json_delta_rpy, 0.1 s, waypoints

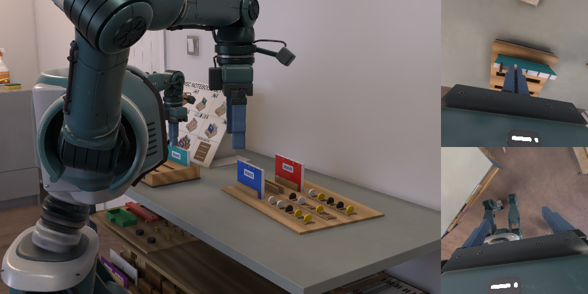R 290 -200 338, 0 0 -100, 0 -100 0, 110. L 165 740 113, -1 0 -100, 51 -86 -1, 3. Base. Camera 203 -1163 546, 6 97 -23, 100 -6 0

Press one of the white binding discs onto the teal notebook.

{"right": {"position": {"x": -0.1, "y": -0.6, "z": 0.3}}, "left": {"position": {"x": 0.2, "y": -0.7, "z": 3.3}, "grip": 0.00}, "base": {"forward": 0.0, "left": 0.1, "turn_left": 0.0}}
